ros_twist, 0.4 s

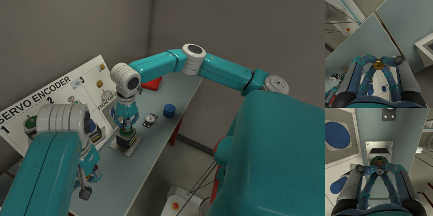R 493 13 116, 0 0 -100, -70 72 0, 15, tips 0 -13 123, 15 0 123, 0 15 124, -13 0 124. L 457 255 174, 0 0 -100, -13 99 0, 16, tips 0 14 122, 15 0 122, 0 -15 122, -15 0 122. Base. Camera 250 383 644, 21 -69 -69, -90 -42 14

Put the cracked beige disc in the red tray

right_twist: {linear: {x: 0.024, y: -0.085, z: 0.085}, angular: {x: 0.00, y: 0.00, z: 0.00}}
right_gripper: {position: 0.000}
right_thumb: {thumb_x: 0.000, thumb_y: 0.009, thumb_z: -0.006}
right_index: {index_x: -0.015, index_y: 0.000, index_z: -0.009}
right_middle: {middle_x: 0.000, middle_y: -0.016, middle_z: -0.010}
right_ring: {ring_x: 0.020, ring_y: 0.000, ring_z: -0.011}
left_twist: {linear: {x: 0.000, y: 0.000, z: 0.000}, angular: {x: 0.00, y: 0.00, z: 0.00}}
left_gripper: {position: 0.001}
left_thumb: {thumb_x: 0.000, thumb_y: 0.000, thumb_z: 0.000}
left_index: {index_x: 0.000, index_y: 0.000, index_z: 0.000}
left_middle: {middle_x: 0.000, middle_y: 0.000, middle_z: 0.000}
left_ring: {ring_x: 0.000, ring_y: 0.000, ring_z: 0.000}
cmd_vel: {linear: {x: 0.000, y: 0.000}, angular: {z: 0.000}}
